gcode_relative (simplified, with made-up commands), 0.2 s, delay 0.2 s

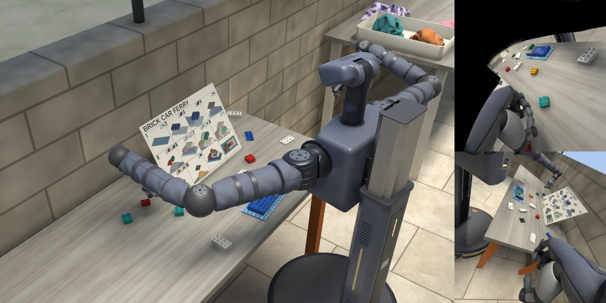R 359 -420 164, 0 0 -100, 18 98 0, 21, tips 17 22 106, 17 72 108, 7 44 74, -10 40 66, -21 39 60. L 440 501 93, 0 -1 -100, 21 98 -1, 0, tips 18 -38 106, 20 -52 108, 6 -43 74, -10 -40 66, -21 -39 59. Base. Camera -654 1222 1177, 59 -57 -57, -69 -72 0

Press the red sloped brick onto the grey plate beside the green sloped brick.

T2 G91 G1 X23.7 Y1.9 Z-11.2 A-2.5 B-8.3 C-5.2 S21.9
T2 M100 (thumb) -0.1 0.9 1.0
T2 M100 (index) -1.0 -0.6 0.3
